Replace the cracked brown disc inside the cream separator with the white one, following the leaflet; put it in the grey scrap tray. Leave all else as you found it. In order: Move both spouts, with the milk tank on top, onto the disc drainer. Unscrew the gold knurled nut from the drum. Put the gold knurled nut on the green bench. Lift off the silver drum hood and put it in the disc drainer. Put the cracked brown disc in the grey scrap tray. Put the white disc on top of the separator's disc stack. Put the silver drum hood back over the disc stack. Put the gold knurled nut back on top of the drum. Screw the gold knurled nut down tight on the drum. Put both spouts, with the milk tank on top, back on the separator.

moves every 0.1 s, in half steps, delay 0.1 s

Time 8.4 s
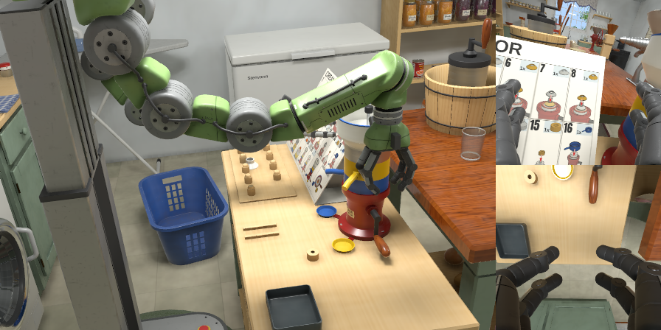C527 R563646497501600493599500516041t518471647i518528646m482528646r482472646e489606499 L545655602600503498498482402126t518574647i518426647m482426647r482574647e411626594

L465558402513552499500
L488538400519558500500
L511518405523560501500
L516508427521548501500
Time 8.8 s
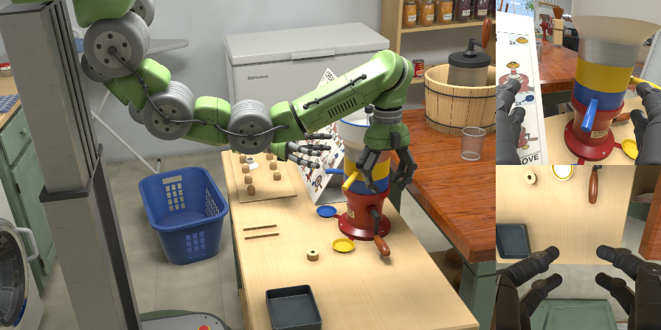C527 R563646497501600493599500516041t518471647i518528646m482528646r482472646e489607499 L540666579591505459460493409126t518574647i518426647m482426647r482574647e414625595

L510504454515530502500
L504500479508516503500
hold
hold
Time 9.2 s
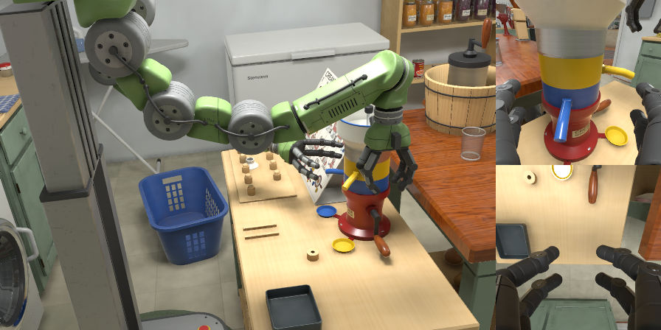C527 R564646497501600493599500516041t518471647i518528646m482528646r482472646e489607499 L541667570581511443443500418126t518574647i518426647m482426647r482574647e423624596

hold
hold
hold
L502498501
